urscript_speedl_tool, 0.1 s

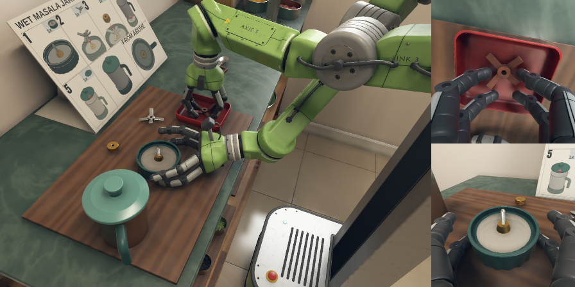R -84 528 468, -97 25 -1, -1 0 100, 126, tips 19 -73 146, 18 69 147, -18 54 146, -18 -53 146. L 4 534 648, 0 100 0, 98 0 -22, 32, tips 18 25 147, 18 -24 147, -18 -14 145, -18 22 146. Base. Camera 568, 5 71 70, 100 -7 0

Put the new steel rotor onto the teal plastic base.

speedl(in_tool([0.000, 0.000, 0.000, 0.00, 0.00, 0.00]), a=5) # right
rq_move(0) # right
set_thumb([0.000, 0.000, 0.000]) # right
set_index([0.000, 0.000, 0.000]) # right
set_middle([0.000, 0.000, 0.000]) # right
set_ring([0.000, 0.000, 0.000]) # right
speedl(in_tool([-0.025, -0.049, -0.073, 0.01, 0.00, 0.18]), a=5) # left
rq_move(188) # left
set_thumb([0.000, 0.000, 0.000]) # left
set_index([0.000, 0.000, 0.000]) # left
set_middle([0.000, 0.000, 0.000]) # left
set_ring([0.000, 0.000, 0.000]) # left
set_base([0.000, 0.000, 0.00])
